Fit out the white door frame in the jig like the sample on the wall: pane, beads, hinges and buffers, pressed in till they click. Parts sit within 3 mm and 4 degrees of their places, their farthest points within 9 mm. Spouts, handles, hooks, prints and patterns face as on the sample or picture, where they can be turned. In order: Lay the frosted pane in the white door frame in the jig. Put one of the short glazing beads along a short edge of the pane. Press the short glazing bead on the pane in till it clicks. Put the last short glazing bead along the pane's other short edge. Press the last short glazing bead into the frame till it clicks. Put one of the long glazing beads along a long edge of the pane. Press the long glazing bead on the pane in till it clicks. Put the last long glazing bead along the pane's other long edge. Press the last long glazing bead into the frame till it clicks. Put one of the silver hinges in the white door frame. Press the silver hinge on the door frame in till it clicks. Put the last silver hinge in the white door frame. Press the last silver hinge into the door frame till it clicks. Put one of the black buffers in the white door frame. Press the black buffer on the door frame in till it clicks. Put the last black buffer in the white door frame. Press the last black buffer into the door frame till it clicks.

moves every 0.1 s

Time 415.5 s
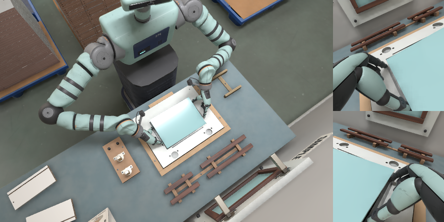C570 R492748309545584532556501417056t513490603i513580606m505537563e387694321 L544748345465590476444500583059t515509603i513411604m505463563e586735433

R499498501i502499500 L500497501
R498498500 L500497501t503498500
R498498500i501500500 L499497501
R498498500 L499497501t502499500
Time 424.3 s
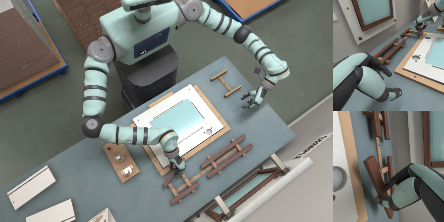C570 R510742268472587458583500444008t513525604i514553605m505538553e432690306 L595729344441581501502500600018t513482604i513439605m505463562e599714434

R488498523501481500500
R488499523501481500500
R487499523500481500500
R487498523500481500500
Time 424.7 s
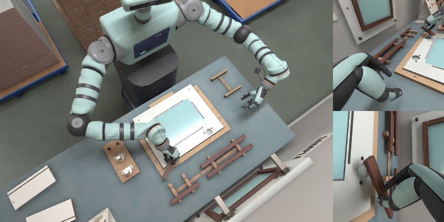C570 R506742278485586452596500470008t513525604i514553605m505538553e419688307 L595729344441581501502500600018t513482604i513439605m505463562e599714434

R488499523501481500500
R488499523501481500500e479490505
R487498523500481500500
R488498523500481500500
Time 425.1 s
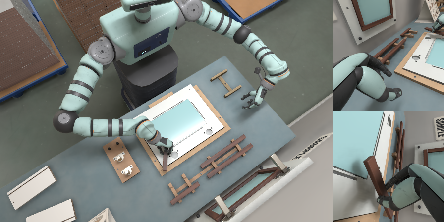C570 R501742288500586449600500499008t513525604i514553605m505538553e408684309 L595729344441581501502500600018t513482604i513439605m505463562e599714434

R488499523501481500500
R488499522501480500500
R488499522501480500500
R488498523500481500500t502512497
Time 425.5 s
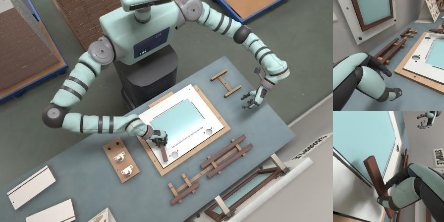C570 R496742298514587452596500529008t513525604i514553605m505538553e399680313 L595729344441581501502500600018t513482604i513439605m505463562e599714434

R488498522500482500500
R489501521501483501500
R490503520501485501500
R492504516500489500500
